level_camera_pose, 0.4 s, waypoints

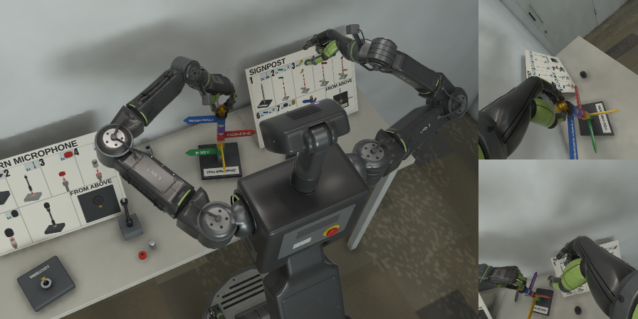R 247 1092 1093, -77 64 -1, -2 0 100, 26, tips 15 18 124, 15 76 126, 6 43 74, -10 40 66, -21 39 60. L 8 1290 1052, 0 100 0, -90 0 -44, 20, tips 16 -29 125, 25 -64 126, 6 -64 125, -10 -40 63, -21 -40 57. Base. Camera 1590, 4 83 56, 100 -5 0
R562773523423564499498500600026t500500500i500500500m500500500r500500500l500500500 L502823513500600500410500456020t500500500i500500500m500500500r500500500l500500500 B500500500

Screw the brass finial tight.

L502823513500600500403500526005t499483494i498511496m500507497r500500496l500500497
